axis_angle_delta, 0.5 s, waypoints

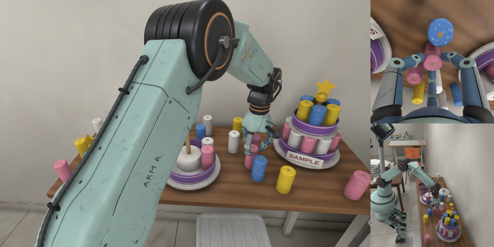R 474 -316 90, 0 0 -100, 6 100 0, 38, tips 0 -26 148, 24 14 147, -24 14 147. Base. Camera -82 -164 559, 83 12 -55, 10 -99 -7

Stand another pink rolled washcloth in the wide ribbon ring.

position: 0.0 0.3 2.3; gripper: 2.1; thumb: 0.0 1.4 -0.7; index: -2.0 -1.1 -1.1; middle: 1.9 -1.1 -1.0
base: 0.0 0.0 0.0
